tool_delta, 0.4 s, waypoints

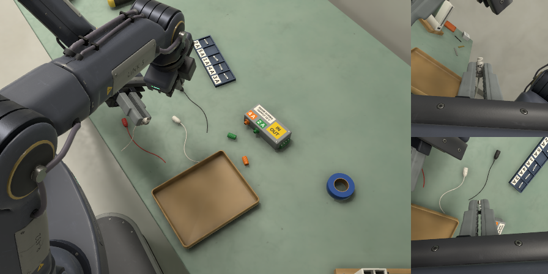R -81 643 502, 4 96 28, 39 -27 88, 4. L -150 651 422, 56 1 -83, -68 -57 -47, 10. Camera 1691, -3 87 50, 100 4 0

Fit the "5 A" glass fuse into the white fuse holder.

R493440439503487467496 L500500500501500500491
